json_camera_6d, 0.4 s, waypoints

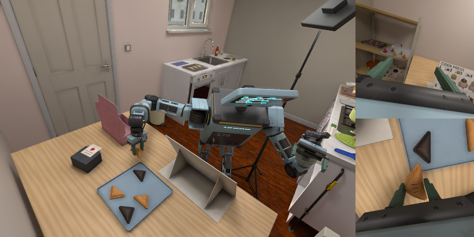R -238 195 1045, -6 88 47, -64 32 -69, 47. L 573 189 768, -62 43 -66, -78 -43 45, 110. Base. Camera 850, 10 -84 -54
{"right": {"position": [-0.238, 0.195, 1.045], "rotation": [0.762, 0.343, -0.549, -0.644, 0.322, -0.694], "gripper": 0.047}, "left": {"position": [0.573, 0.189, 0.768], "rotation": [0.091, -0.790, -0.606, -0.781, -0.434, 0.449], "gripper": 0.110}, "base": [0.000, 0.000, 0.000]}

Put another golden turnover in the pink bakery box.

{"right": {"position": [-0.227, 0.130, 1.125], "rotation": [0.753, 0.353, -0.555, -0.653, 0.299, -0.696], "gripper": 0.047}, "left": {"position": [0.573, 0.190, 0.769], "rotation": [0.091, -0.790, -0.606, -0.781, -0.434, 0.448], "gripper": 0.110}, "base": [0.000, 0.000, 0.000]}
